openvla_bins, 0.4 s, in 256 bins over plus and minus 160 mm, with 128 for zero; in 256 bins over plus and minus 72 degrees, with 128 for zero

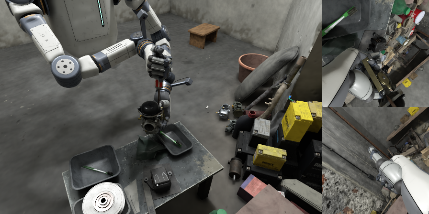R 54 -121 586, 90 30 -32, -44 57 -69, 0, tips 67 94 80, 22 42 70, 5 41 71, -11 37 69, -29 45 73. L -11 47 745, -32 42 -85, -14 -91 -40, 50, tips 12 -14 124, 23 -70 125, 6 -87 125, -17 -85 121, -26 -73 108. Camera 916, -2 -77 -64

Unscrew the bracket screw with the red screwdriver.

128 129 129 128 128 129 0 128 128 128 128 128 128 128 128 128 128 128 128 128 128 128 128 128 128 128 128 128 93 128 128 128 128 128 128 128 128 128 128 128 128 128 128 128
